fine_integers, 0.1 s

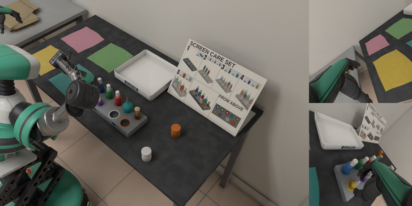R 434 -190 91, 0 -2 -100, 49 -87 2, 36, tips 15 21 124, 24 72 125, 7 72 125, -10 40 66, -21 39 60. L 469 382 215, 0 0 -100, -100 0 0, 96, tips 15 12 123, 21 -106 124, 4 -106 125, -13 -107 122, -28 -104 102. Base. Camera -216 -1005 1124, 55 37 -75, 56 -83 1
43440,-19005,9103,30212,7825,-48,3556,1541,2128,12437,2387,7189,12545,669,7180,12481,-979,4032,6563,-2145,3929,5972,46895,38206,21467,-22196,22200,-37,9600,1510,1200,12309,2107,-10569,12422,399,-10623,12529,-1252,-10688,12155,-2808,-10444,10218,0,0,0

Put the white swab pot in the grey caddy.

43416,-19030,12532,30208,7832,-58,3563,1554,2188,12441,2385,7196,12543,667,7187,12477,-984,4040,6561,-2123,3936,5967,46894,38197,21471,-22194,22199,-37,9600,1510,1200,12309,2107,-10569,12422,399,-10623,12529,-1252,-10688,12155,-2808,-10444,10218,-2,3,1
